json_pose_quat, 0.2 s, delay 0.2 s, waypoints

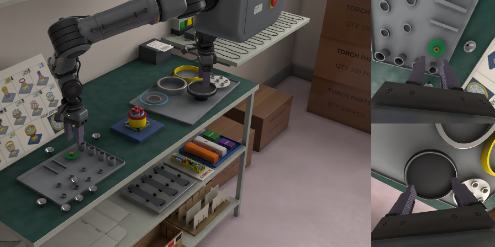R 276 -271 89, -1 0 -100, 69 -72 -1, 78. L 388 377 80, 0 0 -100, 100 10 0, 34. Base. Camera -791 1467 1125, 47 -71 -53, -82 -57 4
{"right": {"position": [0.276, -0.271, 0.089], "rotation": [0.003, -0.928, -0.373, 0.004], "gripper": 0.078}, "left": {"position": [0.388, 0.377, 0.080], "rotation": [0.001, -0.672, -0.741, 0.001], "gripper": 0.034}, "base": [0.000, 0.000, 0.000]}

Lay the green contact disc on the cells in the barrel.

{"right": {"position": [0.276, -0.271, 0.090]}, "left": {"position": [0.390, 0.391, 0.061], "rotation": [0.000, -0.639, -0.769, -0.003]}}
